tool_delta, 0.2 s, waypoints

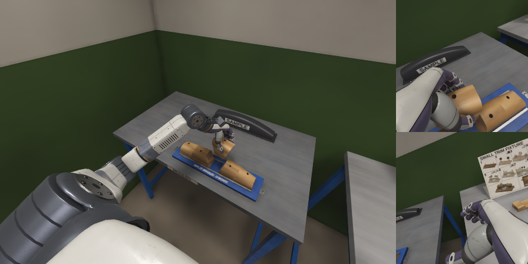R 538 405 35, -45 57 69, 84 0 54, 82, tips 15 -1 125, 21 95 126, 4 95 125, -12 96 122, -28 96 106. L 123 504 461, 31 91 -27, -66 0 -75, 50, tips 15 -12 124, 21 -78 125, 4 -78 125, -13 -78 121, -27 -77 109. Base. Camera 1534, 0 68 74, 100 0 0

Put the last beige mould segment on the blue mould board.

R500500500t500500500i500500500m500499500r500501500l500501500 L485524519505500489485t500478496i500511499m500508498r500503499l500501500 B500500500
